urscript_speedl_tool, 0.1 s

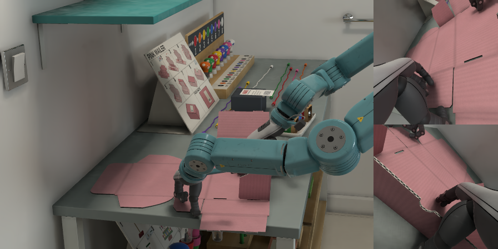R 183 632 1562, 6 100 0, -99 6 14, 96, tips 16 -7 123, 21 106 124, 4 107 125. L -18 653 1372, -4 100 8, 41 9 -91, 30, tips 15 -15 107, 16 -77 108, 6 -43 75. Base. Camera 653, -1 30 95, 100 3 0

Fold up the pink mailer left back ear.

speedl(in_tool([0.000, 0.000, 0.000, 0.00, 0.00, 0.00]), a=5) # right
rq_move(1) # right
set_thumb([0.000, 0.000, 0.000]) # right
set_index([0.000, 0.000, 0.000]) # right
set_middle([0.000, 0.000, 0.000]) # right
speedl(in_tool([0.002, -0.015, -0.071, 0.45, 0.00, 0.00]), a=5) # left
rq_move(178) # left
set_thumb([0.000, 0.000, 0.000]) # left
set_index([0.000, 0.000, 0.000]) # left
set_middle([0.000, 0.000, 0.000]) # left
set_base([0.000, 0.000, 0.00])
